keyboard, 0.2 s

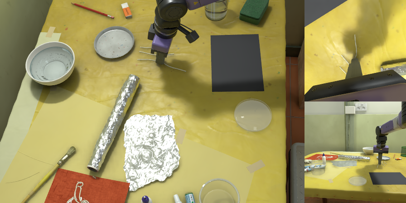R -82 1035 772, -19 98 5, -28 0 -96, 0. Camera 1789, -9 85 51, 99 10 0

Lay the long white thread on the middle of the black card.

-
